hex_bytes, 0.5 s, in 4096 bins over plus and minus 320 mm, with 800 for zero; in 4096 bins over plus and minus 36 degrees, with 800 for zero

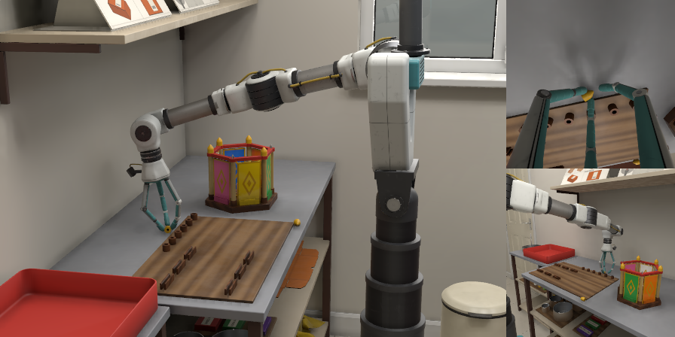R -259 775 2181, 17 99 1, 80 -15 58, 25, tips 0 -15 199, 22 13 200, -13 8 200. Base. Camera 793, 0 27 96, 100 1 0

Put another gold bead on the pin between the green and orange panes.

7DB8437677C78767F6F13800800800800800800800800800800800800
